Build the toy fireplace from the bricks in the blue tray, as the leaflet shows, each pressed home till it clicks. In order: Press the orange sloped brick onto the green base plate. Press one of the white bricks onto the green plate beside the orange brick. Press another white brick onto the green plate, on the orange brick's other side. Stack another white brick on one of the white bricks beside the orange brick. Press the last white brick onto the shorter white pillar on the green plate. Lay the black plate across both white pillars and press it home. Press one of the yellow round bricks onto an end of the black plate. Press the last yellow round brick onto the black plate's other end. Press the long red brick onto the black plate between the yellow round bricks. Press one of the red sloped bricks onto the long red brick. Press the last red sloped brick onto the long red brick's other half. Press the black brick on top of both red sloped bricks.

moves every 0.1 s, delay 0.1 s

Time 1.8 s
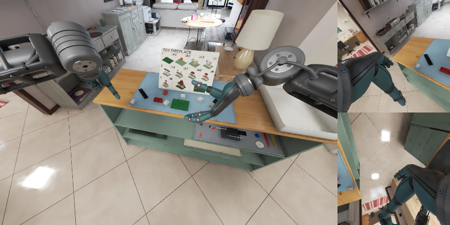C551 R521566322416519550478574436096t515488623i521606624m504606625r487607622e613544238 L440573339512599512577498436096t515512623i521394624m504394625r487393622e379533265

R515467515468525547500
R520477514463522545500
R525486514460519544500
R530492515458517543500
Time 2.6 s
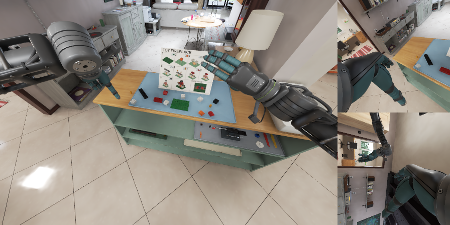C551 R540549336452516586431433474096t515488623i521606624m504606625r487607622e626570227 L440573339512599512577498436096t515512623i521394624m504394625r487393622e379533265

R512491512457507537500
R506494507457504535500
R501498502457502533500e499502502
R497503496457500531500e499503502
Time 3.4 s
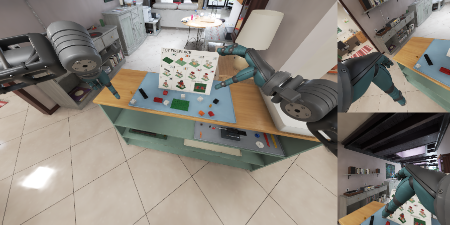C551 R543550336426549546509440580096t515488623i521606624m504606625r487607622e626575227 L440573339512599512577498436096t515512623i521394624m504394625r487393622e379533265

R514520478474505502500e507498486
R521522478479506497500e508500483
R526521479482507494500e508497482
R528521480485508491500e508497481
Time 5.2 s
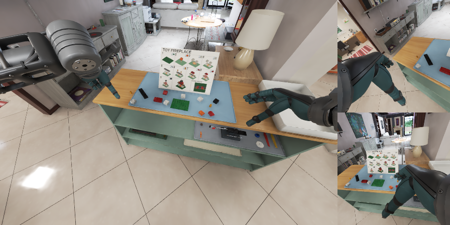C551 R568570312442579522535500594096t515488623i521606624m504606625r487607622e633571209 L440573339512599512577498436096t515512623i521394624m504394625r487393622e379533265

B527500500
B542500500
B554500500
B561500500
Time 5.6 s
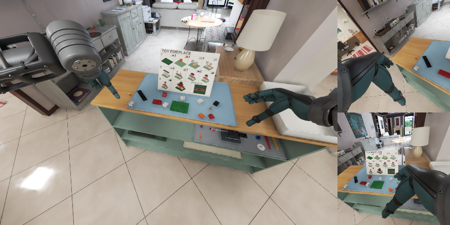C551 R568571312442579522535500594096t515488623i521606624m504606625r487607622e634571212 L440573339512599512577498436096t515512623i521394624m504394625r487393622e380533268

B562500499
B558500499
B550500500
R500501499 B539500500
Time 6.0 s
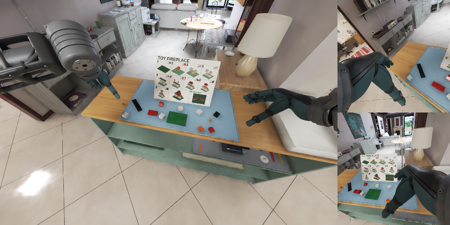C551 R568570312442579522535500594096t515488623i521606624m504606625r487607622e633572209 L440572339512599512577498436096t515512623i521394624m504394625r487393622e379533265

B523500500
hold
hold
hold
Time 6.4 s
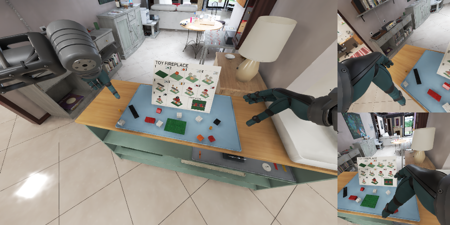C551 R568570313442579522535500594096t515488623i521606624m504606625r487607622e633572208 L440572339512599512577498436096t515512623i521394624m504394625r487393622e379533264

hold
hold
hold
hold
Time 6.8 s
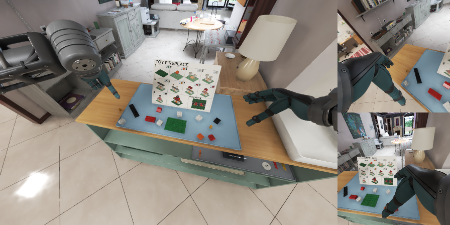C551 R568571312442579522535500594096t515488623i521606624m504606625r487607622e633572209 L440573339512599512577498436096t515512623i521394624m504394625r487393622e379533265

hold
hold
Lm500503500
Li498500500m500520498r500513502
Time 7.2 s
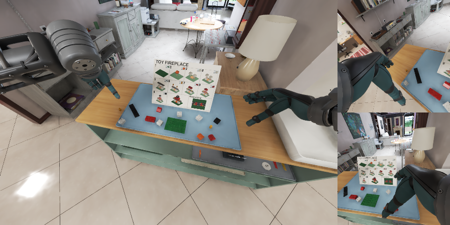C551 R568571312442579522535500594096t515488623i521606624m504606625r487607622e633571209 L440573339512599512577498436096t515512623i521394624m504394625r487393622e379533265

Li496500500m500547483r500540494
Li495500500m502556459r502561468
Lm502539454r503551450
Li498500500m502515467r503524453
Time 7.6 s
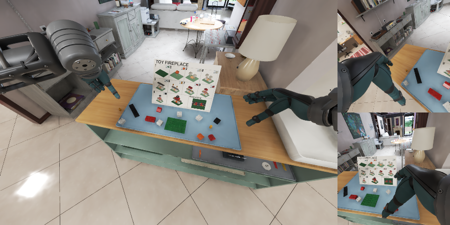C551 R568571312442579522535500594096t515488623i521606624m504606625r487607622e633571209 L440573339512599512577498436079t515512623i517394624m504441607r487436614e379533265

hold
hold
Lr500500497
Rm500497500
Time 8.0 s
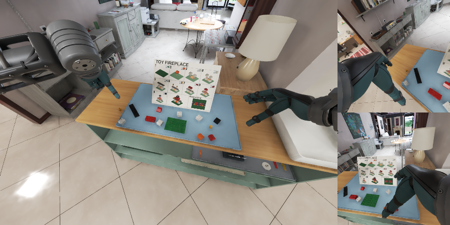C551 R568571312442579522535500594096t515488623i521606624m504606625r487607622e633571209 L440573339512599512577498436072t515512623i516395624m506456575r490460567e379533265

Ri498500500m500480498r500487501
Ri496500500m500453483r500460494
Ri495500500m502444459r502439468
Rm502461454r503449451
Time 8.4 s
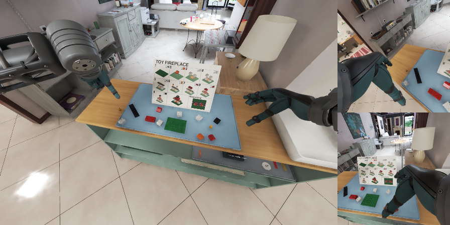C551 R568571312442579522535500594091t515488623i519606624m504582622r487590622e633571209 L440573339512599512577498436072t515512623i515394624m506456574r490460566e379533265

Ri498500500m502485467r503476453
hold
hold
R498508502500497500500t500502501i500498501 L503510502501505499500t500498501i500502501
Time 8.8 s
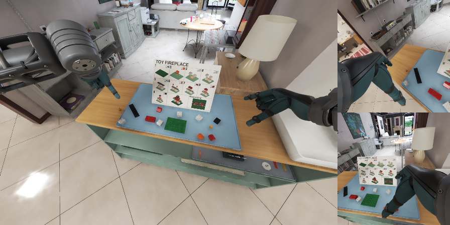C551 R568571312442579522535500594071t515488623i516605624m506544575r490540569e633571209 L440573339512599512577498436072t515512623i515394624m506456574r490460566e379533265

R496516505500495499500t500512501i500489501r500500499 L507519504502511498500t500488501i500511501
R494522506500493499500 L508525505503515497500i500512501
R494523507500491499500t500513501i500486501 L508524505504517496500t500487501i500513500
R493526508499489499500i500487500 L507523504504518496500i500512500
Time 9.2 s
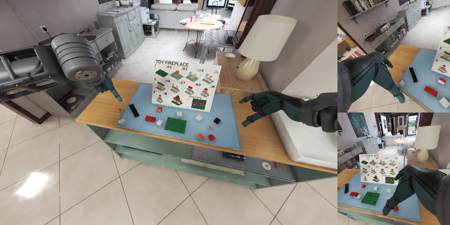C551 R567576314442579518530500596058t515496625i516595625m506544574r490540566e633573210 L442579340516598513568498426058t515504625i516405625m506456574r490460566e376537265

R493528508499488499500t500506499i500487500 L507522504503518496500t500494498i500513500
R493527508500487499500t500509500i500489500 L507520505503517495500t500491499i500506500
R494525508501487499500t500510500i500495500 L507520505503517495500t500494500i500501500e488515492
R494525508500487499500t500509500i500495500 L506519504503517495500t500492500i500509499m500500499r500500499
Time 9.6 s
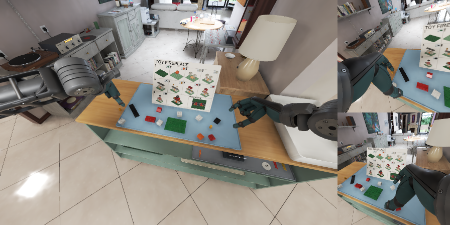C551 R564586316441580509515500599042t515505625i516582625m506544574r490540566e632577213 L445587342523596512550499413043t515495624i516418625m506456574r490460566e370546262

R493524508500487498500t500508500 L506519504502518495500t500496500i500503500m500500499r500500501
R493523508500487498500t500503499i500491499m500500499r500500499 L505519505501517495500t500491499i500509499r500500499
R493523507500487499500t500502500i500499500m500499500r499500500 L506518505501517495500t501479497i501518497m500500497r500500497
R494523507500487499500t500507499i500492499m500500499 L506518505501517495500t500501500i500497500m500500501r499500500
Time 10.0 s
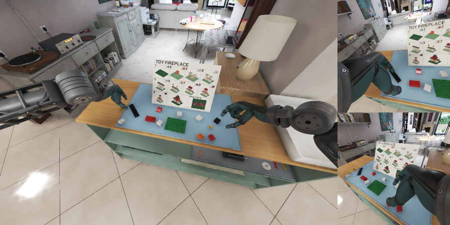C551 R561597320443582496494500600027t515517625i516574625m506544574r490540566e629582218 L449596344534594507523499403030t515485624i516424625m506456574r490460566e366552260

R494523507501487498500t501518497i501485497m500500497r500500497e493508513 L506519505501518494500i499491501r500500501
R494523507501487498500t500501500i500503500m500501500r501500500e492508514 L506519505500518494500m500500502r500500502
R494523508501487499500i499508501m500500501e491508515 L506519505500518495500
R493525508501487499500r500500502e489511516 L507519505500517495500t500501500
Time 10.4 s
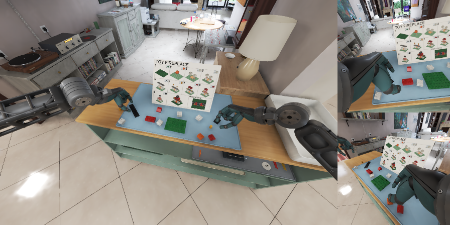C551 R559607322446583486475500597011t516528623i516564624m506544572r490540564e626586224 L452604345541591498498499400031t515485624i515422625m506456574r490460565e365557259

R493525508501487498500m500500501 L507519506500517495500
R492525507501487498500 L507520506499518495500
R493525508501488499500 L508522506499518495500
R493526507500489499500 L509523506499517494500
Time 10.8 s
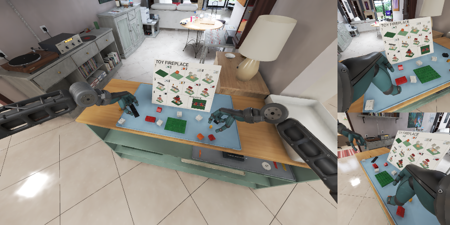C551 R556618325452584477457500590024t515519624i515574625m506544574r490540566e621591231 L455612347545588486473499404032t515486624i515421625m506456574r490460566e367559263

R493524506500490499500 L510524506499517495500
R494521505501491499500 L509522506499515496500
R495519504501493499500 L508518505499511496500e512510515
R495516502501495499500 L505511502499506498500e507504508
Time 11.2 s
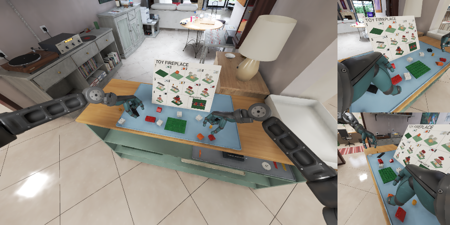C551 R553628327456585471444500583025t515519624i515574625m506544574r490540566e615595237 L458622349547585474451500413032t515486624i515421625m506456574r490460566e372565270

R496513500501496499500 Le502501502
R497507500 L499501500500500500500
L499500500
R500500500
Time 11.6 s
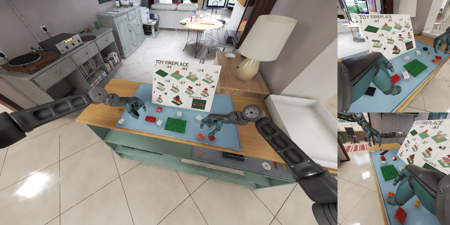C551 R552633327459586469439500579025t515519624i515574625m506544574r490540566e613597239 L460624350547583471447500415032t515486624i515421625m506456574r490460566e373566272

hold
hold
R501504502
R502508504
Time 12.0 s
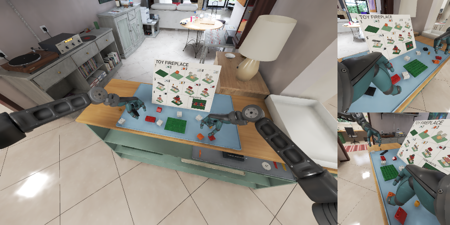C551 R552633328459586469439500579025t515519624i515574625m506544574r490540566e613597239 L459624350547583471447500415032t515486624i515421625m506456574r490460566e373566272

R501511505500501500500
R499513503
R497516501500501499500
R496517500500501499500
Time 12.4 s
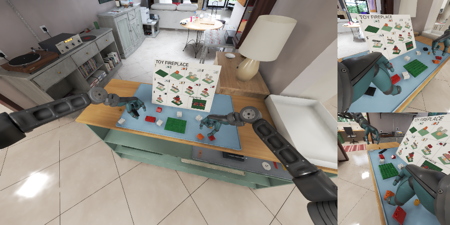C551 R552638329459586469440500580025t515519624i515574625m506544574r490540566e612599240 L459624350547583471447500415032t515486624i515421625m506456574r490460566e373566272

R496516499
R496514497
R496512497e501502497
R497510497
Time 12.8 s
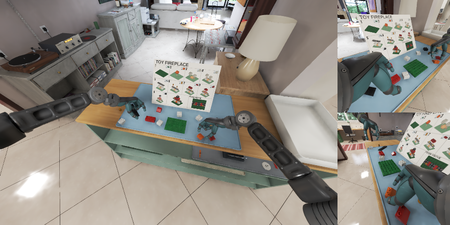C551 R550645328460586470440500580025t515519624i515574625m506544574r490540566e611601239 L459624350547583471447500415032t515486624i515421625m506456574r490460566e373566272

R498508498
R498507498500501500500
hold
hold
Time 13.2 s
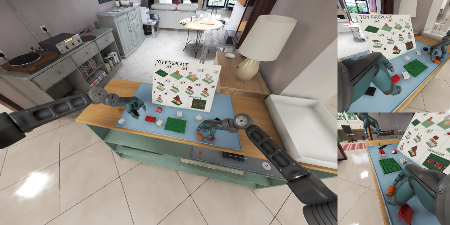C551 R549648328459586470441500581025t515519624i515574625m506544574r490540566e611602238 L459624350547583471447500415032t515486624i515421625m506456574r490460566e373566272

hold
Rt500506500i500495500 L502501505
R500501500500500499500 L504503509
Rt500506500 L505503510
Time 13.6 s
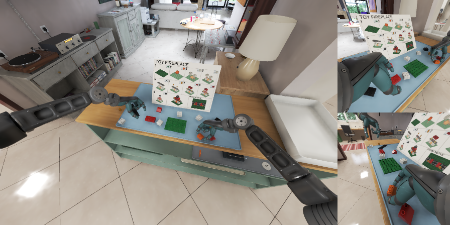C551 R549648327459586470441500581021t515522625i515572625m506544574r490540566e611602238 L460624351547583471447500415032t515486624i515421625m506456574r490460566e374566272

Rt500505500i500495500 L505502508
Rt500504500i500495500 L502502504
R499500500t500505499i500495499 L501501501
Rt501517495i502484495m500500498r500500498
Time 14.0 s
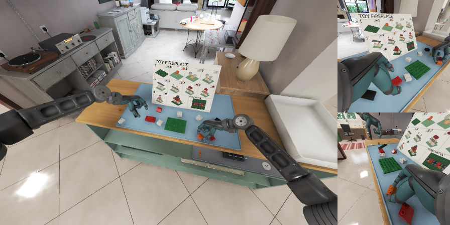C551 R549648328460587470441501581016t515526625i515569626m506544574r490540566e611602238 L461625354547583471447500415032t515486624i515421625m506456574r490460566e376567275

R500498500t502528490i504473490m500500497r500500497
R499490501t503531487i505470488m500500497
R498482502500502500500t504532488i506469488m500500497r500500497
R495482503501508500500t503531488m500500497r500500497
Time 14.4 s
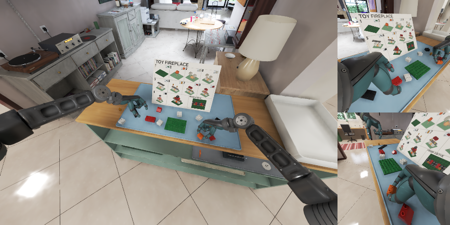C551 R549646328460587470441501581013t515528624i516568625m506544571r490540563e611602239 L461625354547583471447500415032t515486624i515421625m506456574r490460566e376567275

R492487504501515500500m500500497
R489493504500520500500m500500497r500500497
R488496505500523500500
R487497505500524500500m500500497r500501497
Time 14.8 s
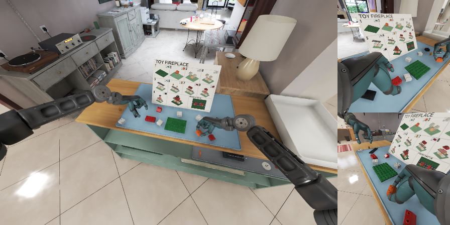C551 R545641330455587481461500592013t515528624i514568625m507544567r490540560e614599236 L461625354547583471447500415032t515486624i515421625m506456574r490460566e376567275

R488498505500524501500
R488499504500523501500m500500497r500501498
R489499504500523500500
R489499504500524500500e497502503
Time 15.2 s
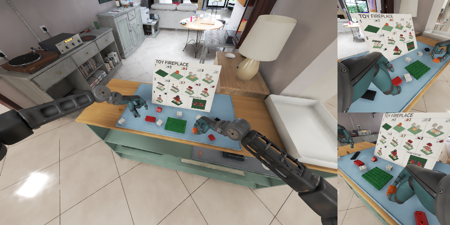C551 R540640333450587497493499600013t515528624i515568625m507544564r490541557e616598234 L461625354547583471447500415032t515486624i515421625m506456574r490460566e376567275

R489500504500524500500m500501499r500501499e494505505
R489500505501524500500
R489499505501524500500
R489500505500524500500
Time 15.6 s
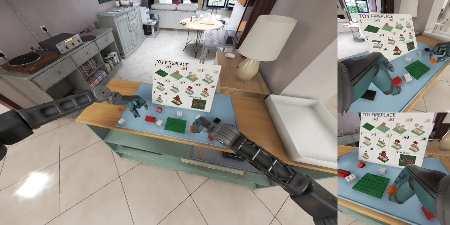C551 R535640335452587515527499596013t515528624i515568625m507545563r490542556e614600236 L461625354547583471447500415032t515486624i515421625m506456574r490460566e376567275

R489500504500524500500
R490500504501524500500
R489500504501523500500
R489500504500523500500e473508519
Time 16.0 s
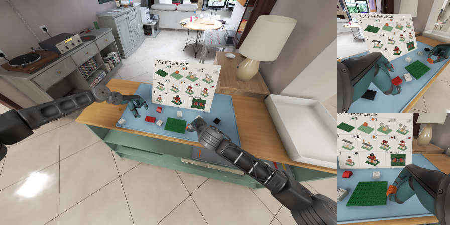C551 R531639337459586531557498582013t515528624i515568625m507545563r490542556e606606241 L461625354547583471447500415032t515486624i515421625m506456574r490460566e376567275

R489500505500524500500e471506520
R488500505500524500500e468506520
R488501505500523500500
R487500505500523500500
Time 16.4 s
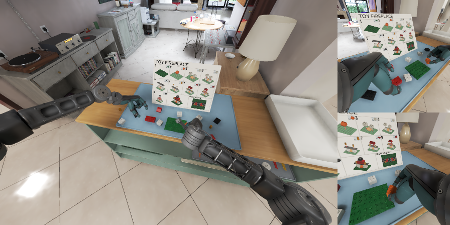C551 R527639340471586543581498558013t515528624i515568625m507545563r490542556e594609249 L461625354547583471447500415032t515486624i515421625m506456574r490460566e376567275

R488500505500523500500
R487500505500523499500
R487500506500523499500
R486500507501524500500e455495515
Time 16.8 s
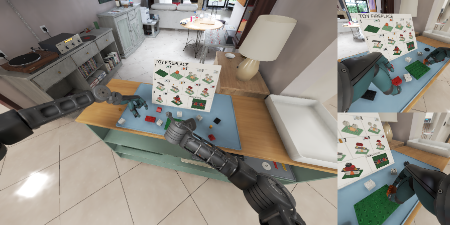C551 R522639342487586550596498529013t515528624i515568625m507545563r490542556e578611256 L461625354547583471447500415032t515486624i515421625m506456574r490460566e376567275

R486501507501524500500e455491514
R485501507500523500500e454485514
R484501507500523500500e454478514
R484501508500521500500e454474512
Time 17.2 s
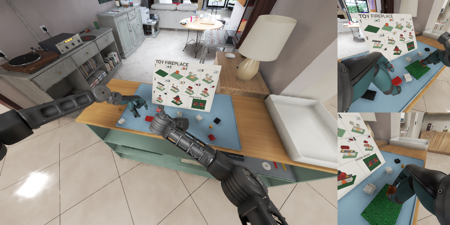C551 R517640345504585552600498495013t515528624i515568625m507545563r490542556e559608262 L461625354547583471447500415032t515486624i515421625m506456574r490460566e376567275

R485503508500518500500e454476507
R489506505500511500500e467484503
R494507503500505500500e483492500
R499507501e494497500
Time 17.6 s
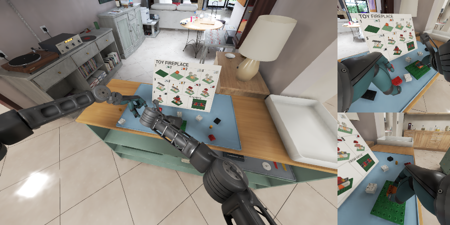C551 R512641348515585551596499474013t515528624i515568625m507545563r490542556e542599265 L461625354547583471447500415032t515486624i515421625m506456574r490460566e377567275

R500504501e498497501
hold
hold
R500500500
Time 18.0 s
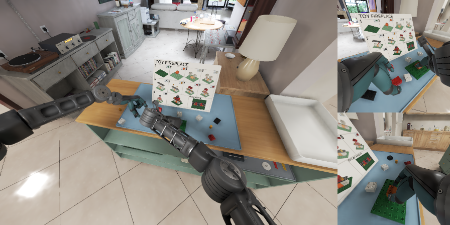C551 R512643348515585550596499473013t515528624i515568625m507545563r490542556e540598265 L461625354547583471447500415032t515486624i515421625m506456574r490460566e376567275

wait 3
R499502500500499499500
R499503500e500497501
R499504500500499499500e500496502
R500503501500499499500e500496501
